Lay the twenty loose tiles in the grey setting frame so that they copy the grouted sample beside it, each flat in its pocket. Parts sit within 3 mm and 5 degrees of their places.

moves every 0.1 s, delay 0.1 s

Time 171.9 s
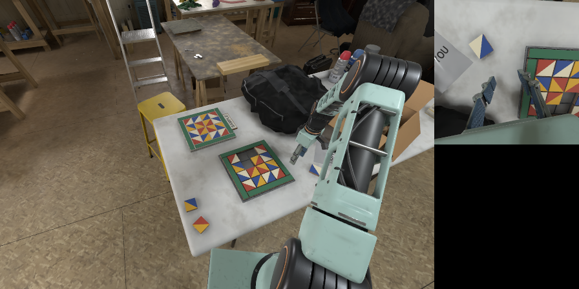C550 R599682380500600500427500432061e576549323

R543509483500484500500
R529510488500489500500
R515507494500494499500
hold
R501500500
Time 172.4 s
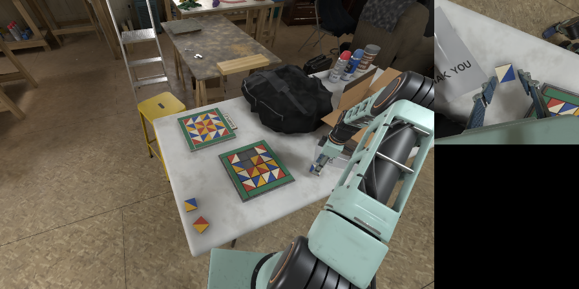C550 R618686372499600500447500415061e590554316

hold
hold
hold
R500505501
R501510501500501500500
R501511501
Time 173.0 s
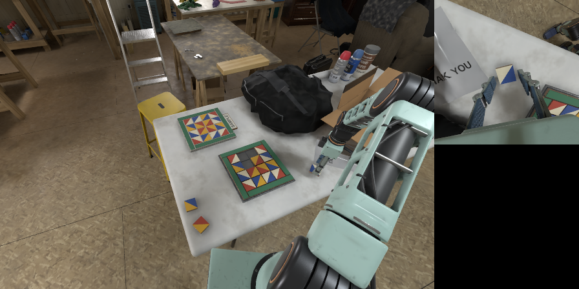C550 R619688372500600500447500415061e590555317

R500509500
R500505500
hold
hold
R500501500500500500484
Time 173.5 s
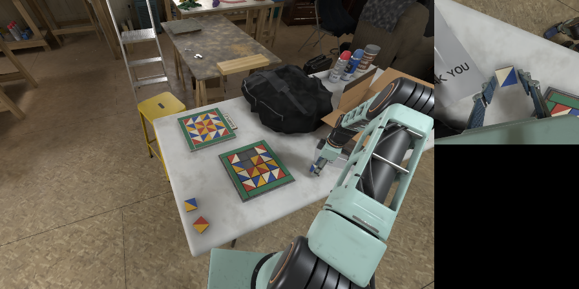C550 R619691372500600500446500416061e590558318

hold
hold
hold
hold
R500500500500500500496
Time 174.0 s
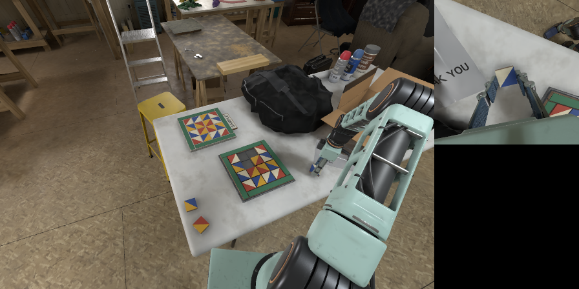C550 R619691372500600500446500416047e591558318

hold
hold
R500492500
R499483500500501500500
R492475502500502500500
R481473504500504500500
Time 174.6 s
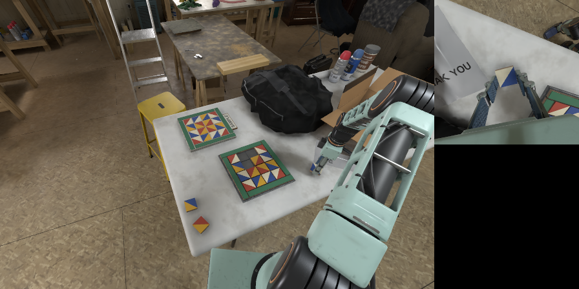C550 R619687372500600500446500416047e590556317

R465477508500507500500
R452484511499509500500
R444492513499510500500
R442497514500512500500
R441500513500512501500
